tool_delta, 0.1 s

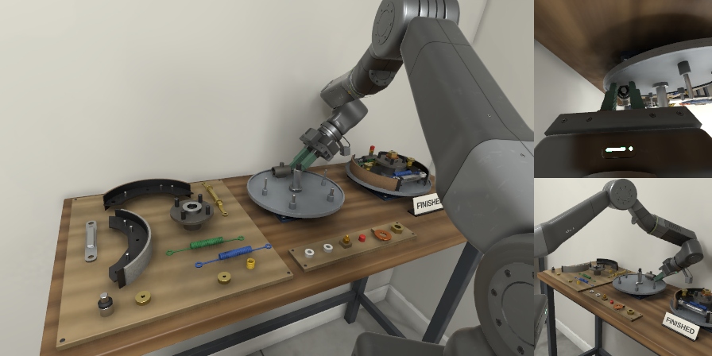R 111 343 790, -63 70 -32, 45 0 -89, 20. Base. Camera 386, 4 43 90, 100 -9 0

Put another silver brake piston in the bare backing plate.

R496500496 B500500500
